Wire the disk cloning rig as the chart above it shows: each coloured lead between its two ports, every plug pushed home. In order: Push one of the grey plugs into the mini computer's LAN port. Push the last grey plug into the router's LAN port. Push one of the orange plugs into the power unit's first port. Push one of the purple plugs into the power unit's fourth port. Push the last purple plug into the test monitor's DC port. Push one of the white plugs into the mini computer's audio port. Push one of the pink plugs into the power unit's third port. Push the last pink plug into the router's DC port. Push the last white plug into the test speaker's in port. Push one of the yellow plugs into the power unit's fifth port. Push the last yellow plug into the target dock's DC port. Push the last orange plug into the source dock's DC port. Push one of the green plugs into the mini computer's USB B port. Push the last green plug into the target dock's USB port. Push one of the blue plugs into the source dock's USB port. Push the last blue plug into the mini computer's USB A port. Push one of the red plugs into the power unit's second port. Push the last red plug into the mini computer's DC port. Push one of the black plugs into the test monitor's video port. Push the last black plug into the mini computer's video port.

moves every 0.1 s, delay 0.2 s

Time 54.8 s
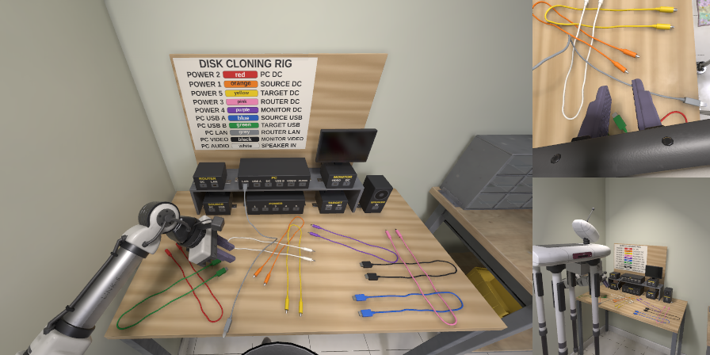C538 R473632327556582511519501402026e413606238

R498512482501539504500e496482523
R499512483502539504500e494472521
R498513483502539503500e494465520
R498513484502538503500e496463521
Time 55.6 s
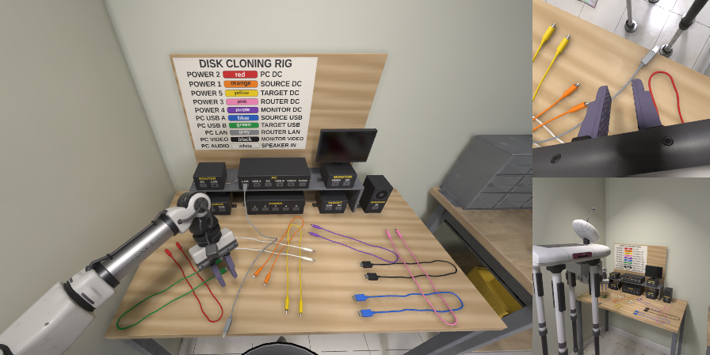C538 R471641313531587462422500437026e410590256

R498518483503537501500e503480514
R498522483503533500500e502484509
R496525482503527500500
R498526485502517500500
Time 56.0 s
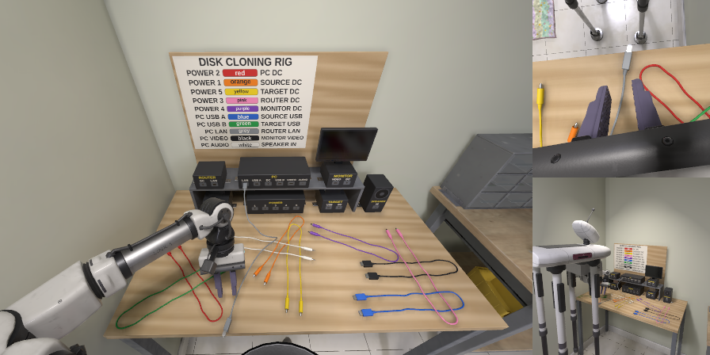C538 R471647305503590456400500493026e411581262

R498522490501508500500
R499514495
hold
hold
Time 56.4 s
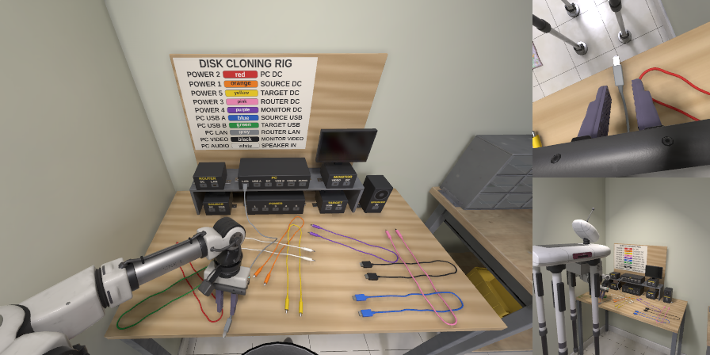C538 R469658299491591459402500520026e411582262

hold
R501503494500501500500
R501507489500503500500
R501512486500505500500
R501515486500505500500
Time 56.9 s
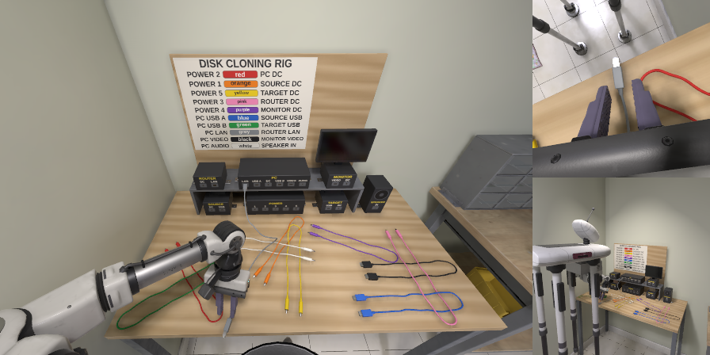C538 R469659299492591459402500520026e411583261

R501516491
R501515495
R502509498500501500500
R504503499
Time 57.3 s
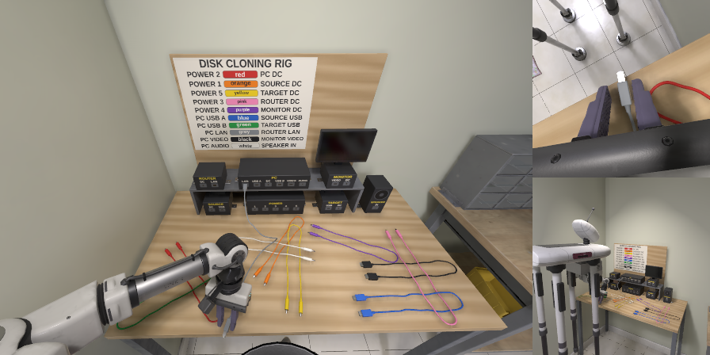C538 R470665293489591459403500526026e411586259

R505498499
R505497499
R505496499
R505497499
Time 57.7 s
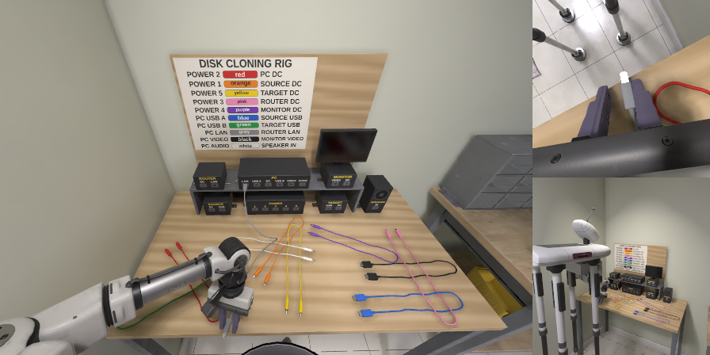C538 R471667293489591459404500527026e411587261

R506498498
R506499498
R506499498
R506497499
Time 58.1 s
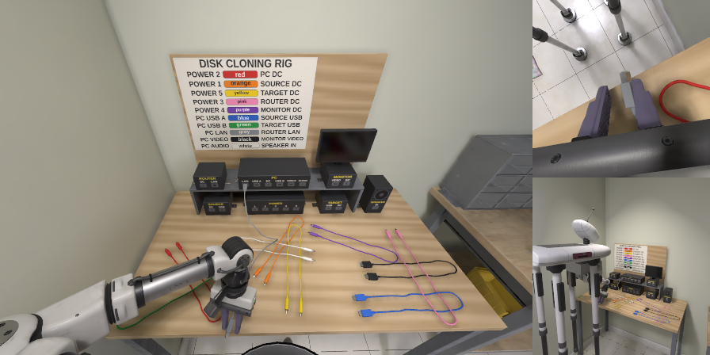C538 R473666292489591460404500527026e411587262

R503492504
R500486509e501491506
R497485513e501488507
R496487514
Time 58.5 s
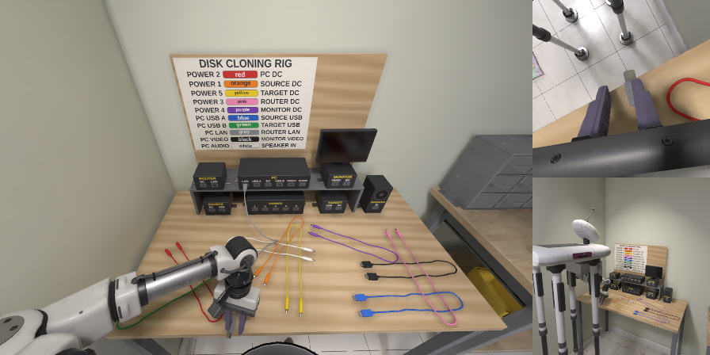C538 R475665292489591460404500527026e412587263

R496492509
R498497504
hold
hold
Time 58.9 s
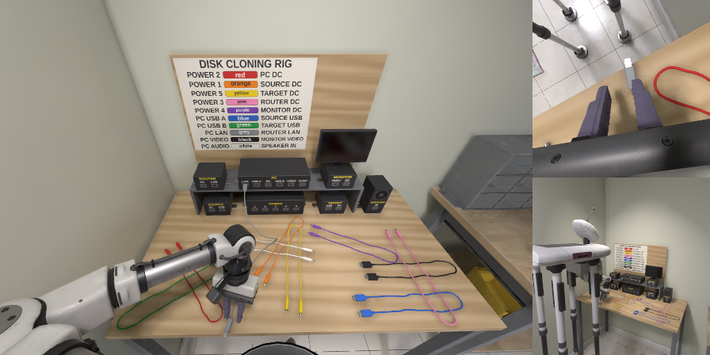C538 R474660297489591460404500527026e412584265

hold
R495505494500499500500
R491511489
R490518488500498500500
R493521492
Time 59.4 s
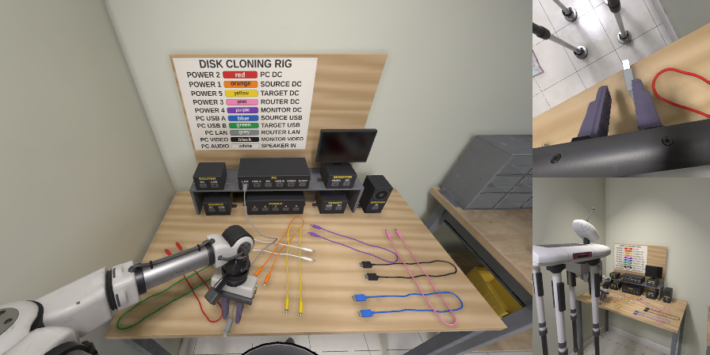C538 R472661296489591459403500526026e412584264

R496518496
R499512499
R501506500
R502502499
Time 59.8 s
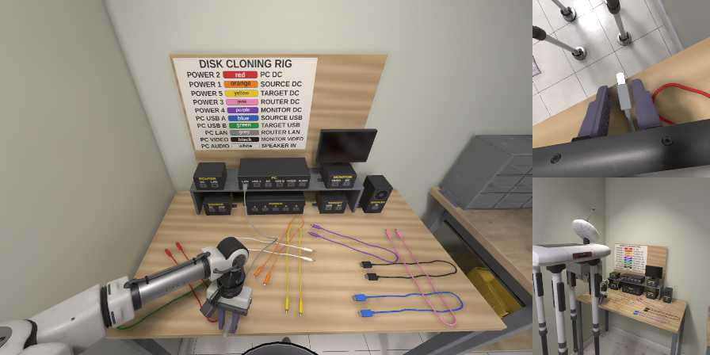C538 R470668293490591459403500525026e411587260

R503500499
R503499499
R503498500
R504496499
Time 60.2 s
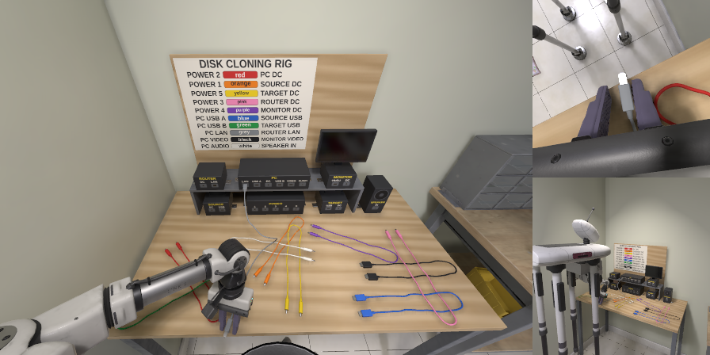C538 R471669292489591459403500525026e411588260

R504496499
R504497499
R504498499
R505499498
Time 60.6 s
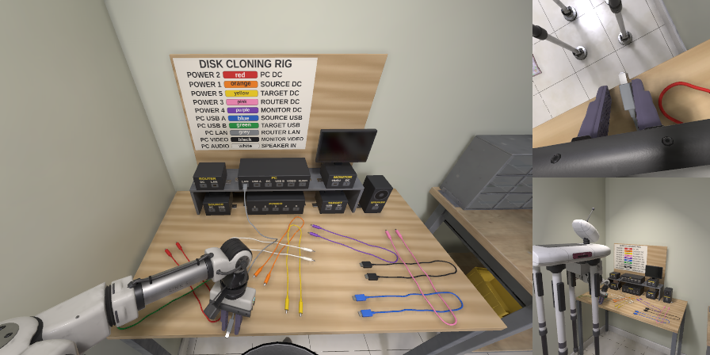C538 R472668292489591459403500525026e411588261

R506499498
R506499498
R506498499
R504497500
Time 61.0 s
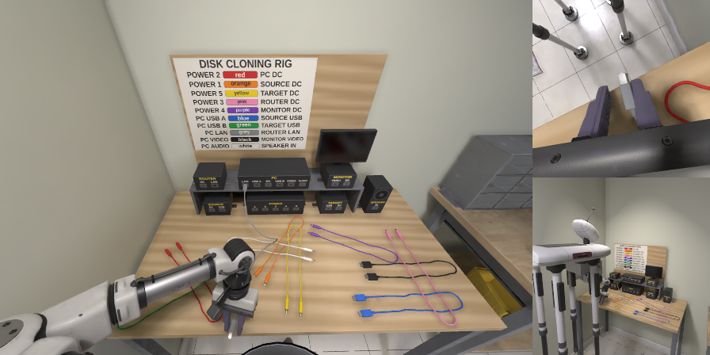C538 R474667292489591459403500525026e411588262

R501491504
R498485509
R496482513
R495485514
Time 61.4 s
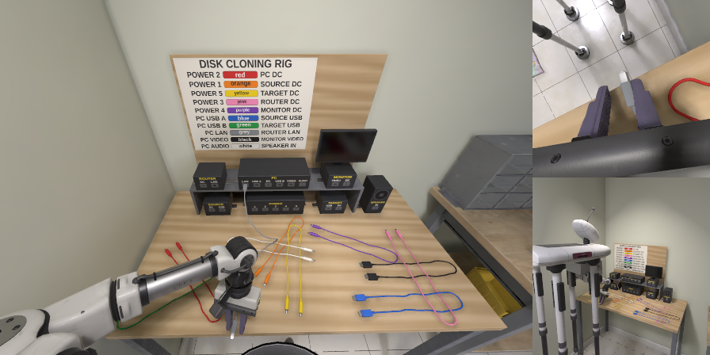C538 R476666292489591459403500525026e412588263

R496491510
hold
hold
hold
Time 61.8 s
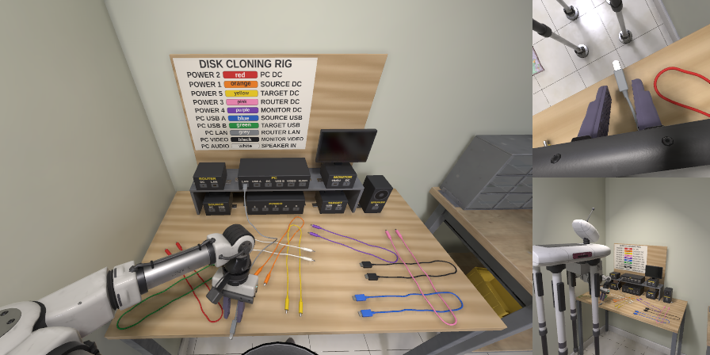C538 R474660297489591459403500525026e412585265

hold
R502502503502499501489
R504504505505498503500
R504505507508497506500
R503506506510497508500
R502507506511497509500
